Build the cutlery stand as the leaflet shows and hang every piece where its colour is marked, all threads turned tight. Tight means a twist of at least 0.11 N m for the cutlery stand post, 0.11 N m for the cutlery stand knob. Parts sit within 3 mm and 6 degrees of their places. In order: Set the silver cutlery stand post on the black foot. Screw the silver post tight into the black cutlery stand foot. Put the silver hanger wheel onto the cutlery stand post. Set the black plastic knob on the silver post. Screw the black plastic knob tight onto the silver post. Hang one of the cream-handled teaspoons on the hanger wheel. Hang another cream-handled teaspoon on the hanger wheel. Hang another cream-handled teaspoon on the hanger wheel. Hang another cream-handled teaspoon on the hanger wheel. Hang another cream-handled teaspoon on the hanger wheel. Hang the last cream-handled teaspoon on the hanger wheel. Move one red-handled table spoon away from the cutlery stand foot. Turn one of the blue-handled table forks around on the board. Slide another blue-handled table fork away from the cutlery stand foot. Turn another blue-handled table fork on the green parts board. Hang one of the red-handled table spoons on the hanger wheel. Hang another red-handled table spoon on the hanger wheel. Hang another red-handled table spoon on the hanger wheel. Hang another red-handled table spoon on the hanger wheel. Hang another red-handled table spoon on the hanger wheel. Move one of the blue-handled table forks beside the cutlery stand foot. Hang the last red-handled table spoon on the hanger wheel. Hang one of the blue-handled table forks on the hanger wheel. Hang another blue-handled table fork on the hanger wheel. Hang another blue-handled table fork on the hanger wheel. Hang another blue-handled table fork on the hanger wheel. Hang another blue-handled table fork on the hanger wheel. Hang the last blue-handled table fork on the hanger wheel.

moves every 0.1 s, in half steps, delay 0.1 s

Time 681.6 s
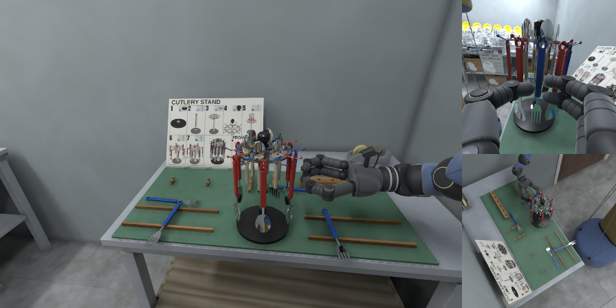C527 R541580379402504517517497598013t500481658i515517661m485517660e609480280

R530504493547494475500
R516504495554492472500e507458517
R508504497556490471500e507462510
R505506494555488470500e506466505
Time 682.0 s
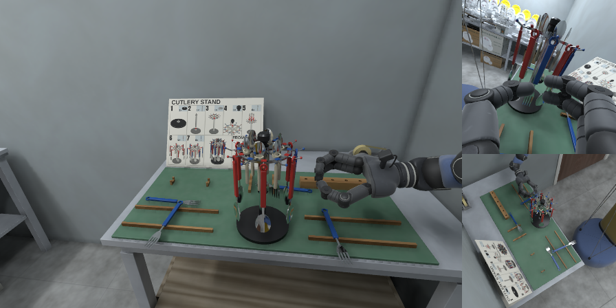C527 R548581378402514517511464593013t500481658i515517661m485517660e610472282

R506506495556484468500e505468506
R506506495558482467500e504466512
R506508498558478467500
R506506498558476467500
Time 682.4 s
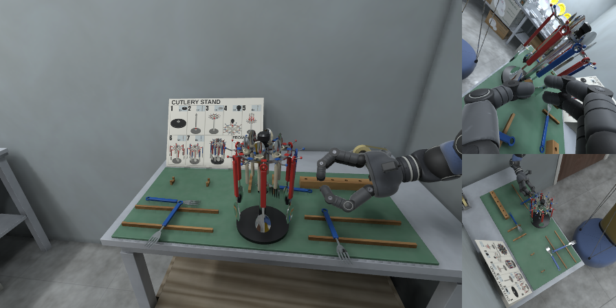C527 R550584377406529517491428569013t500481658i515517661m485517660e612464282

R505506496557474466500
R506506495557470466500
R506506495559466466500
R505508496558464467500e498470514
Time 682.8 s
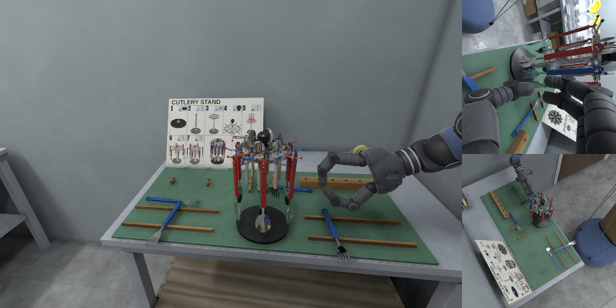C527 R552587376412544515461413529013t500481658i515517661m485517660e613454286

R506508495555462467500e502488499
R506508495552458466500e502500493
R506508495552456466500e503508488
R505508496551452468500e502516486
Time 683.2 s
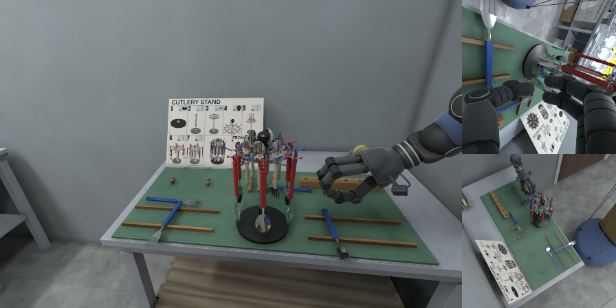C527 R554589376420559514440423478013t500481658i515517661m485517660e613449285

R505510496549448466500e501520484
R505508496548446467500e500510493
R505508496546444468500e498498504
R505508496543442468500e498498511
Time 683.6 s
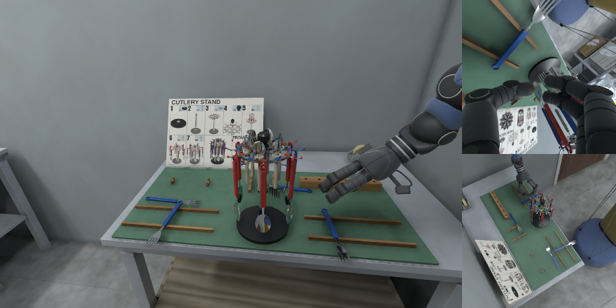C527 R556593375432572511442456432013t500481658i515517661m485517660e614452281

R505510496541440467500
R505510496539440469500
R505508496535438469500e497500512
R505508496532434469500e496504518
